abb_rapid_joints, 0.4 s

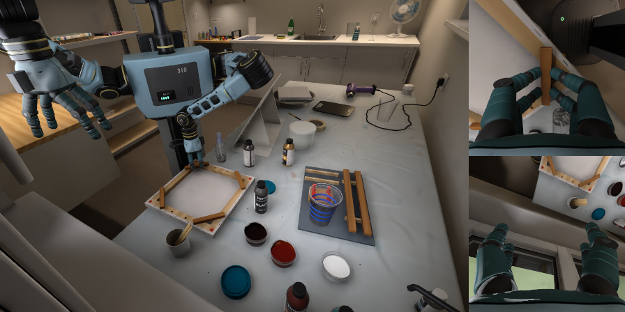R joints 141 34 -127 70 129 -101 -34, 511 -261 407, 0 0 -100, 50 87 0, 112, tips 19 -66 131, 19 66 131, -19 66 131, -19 -66 131. L joints 101 5 -122 129 76 -61 118, 231 9 34, 4 1 -100, -99 11 -4, 8, tips 19 11 128, 19 -14 130, -19 -14 130, -19 11 130. Torso joints 641. Base. Camera 1018 -87 602, -78 27 -57, 36 93 -6
T_ROB_R: MoveAbsJ [140.8,33.9,-127.1,70.0,129.0,-100.7,-33.9], vmax, fine, tool0;
T_ROB_R: g_MoveTo 111.7;
T_ROB_R: Set_thumb [18.6,-65.9,131.2];
T_ROB_R: Set_index [18.6,65.7,131.2];
T_ROB_R: Set_middle [-18.6,65.7,131.2];
T_ROB_R: Set_ring [-18.6,-65.7,131.2];
T_ROB_L: MoveAbsJ [100.5,5.2,-122.1,129.0,76.2,-61.2,118.4], vmax, fine, tool0;
T_ROB_L: g_MoveTo 8.2;
T_ROB_L: Set_thumb [19.0,10.7,128.4];
T_ROB_L: Set_index [18.6,-13.7,130.0];
T_ROB_L: Set_middle [-18.6,-13.7,130.2];
T_ROB_L: Set_ring [-18.6,10.7,129.7];
Set_torso [641.2];
Set_base [0.0,0.0,0.0];

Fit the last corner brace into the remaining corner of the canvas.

T_ROB_R: MoveAbsJ [141.0,34.0,-127.1,70.2,129.1,-100.8,-33.8], vmax, fine, tool0;
T_ROB_L: MoveAbsJ [100.8,5.7,-121.6,129.5,76.8,-61.4,118.2], vmax, fine, tool0;
T_ROB_L: g_MoveTo 0.0;
T_ROB_L: Set_thumb [19.0,-21.8,104.3];
T_ROB_L: Set_index [18.6,33.7,85.9];
T_ROB_L: Set_middle [-18.6,33.7,85.2];
T_ROB_L: Set_ring [-18.6,-35.5,84.3];
